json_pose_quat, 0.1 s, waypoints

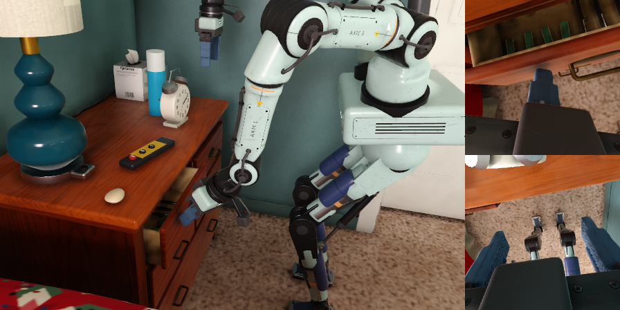R 429 -18 379, 0 0 -100, 0 -100 0, 94. L 368 381 81, 61 -6 -79, -38 -90 -23, 0. Camera 126 1066 630, 17 -87 -46, -97 -22 5
{"right": {"position": [0.429, -0.018, 0.379], "rotation": [0.000, -1.000, 0.000, 0.000], "gripper": 0.094}, "left": {"position": [0.368, 0.381, 0.081], "rotation": [0.047, -0.919, 0.221, -0.322], "gripper": 0.000}}

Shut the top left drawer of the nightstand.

{"left": {"position": [0.399, 0.380, 0.079], "rotation": [0.055, -0.905, 0.219, -0.360]}}
